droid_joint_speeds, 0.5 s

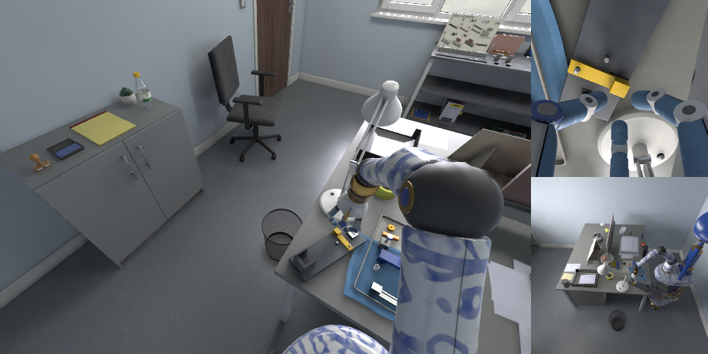R joints -26 36 -6 98 9 45 -42, 509 192 100, -1 6 -100, 55 83 4, 29, tips 0 -23 147, 19 11 146, -20 11 146. Torso joints 478. Base. Head 31 46. Camera 9 193 764, 59 36 -72, 52 -85 0

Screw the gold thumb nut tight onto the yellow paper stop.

[0.15, 0.01, 0.00, -0.17, -0.05, 0.16, -0.19, 0.73, 0.000, -0.008, 0.000, 0.009, 0.007, 0.002, -0.008, 0.004, 0.002, 0.000, 0.000, 0.000, 0.000, 0.00, 0.00]
